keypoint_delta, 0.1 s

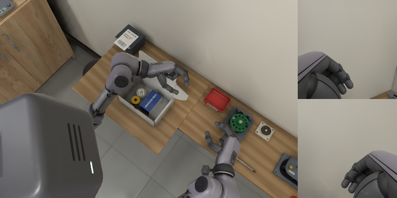R 235 805 196, -30 58 76, 75 -34 57, 30, tips 15 24 124, 22 69 125, 5 69 125, -11 40 66, -27 38 60. L 124 775 346, 64 57 -51, -75 34 -56, 30, tips 15 -24 124, 23 -70 125, 5 -69 125, -11 -40 67, -27 -38 60. Base. Camera 1132, 1 93 36, 100 -1 0

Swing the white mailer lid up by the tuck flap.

R500500500503499502497502497t500500500i500500500m500500500r500500499l500500499 L500500500496502498503499503t500500500i500500500m500500500r500501499l500501499 B503507512
